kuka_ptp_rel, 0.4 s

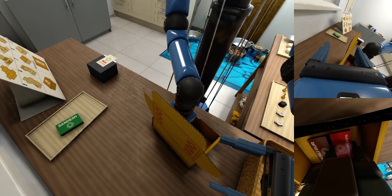R joints -39 16 72 0 -89 54, 432 67 781, 0 0 -100, -26 -97 0, 54. L joints 24 26 67 79 -105 105, 584 207 1016, 16 -97 -20, -95 -21 24, 80. Torso joints 725. Base. Camera 736 127 1308, -51 -36 -78, -60 80 2

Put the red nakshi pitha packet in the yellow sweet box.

R: PTP_REL {A1 -0.16, A2 0.28, A3 -0.25, A4 0.00, A5 -0.07, A6 0.41}
R: GRIP(66.0)
L: PTP_REL {A1 -0.01, A2 -0.04, A3 0.10, A4 0.01, A5 0.00, A6 0.04}
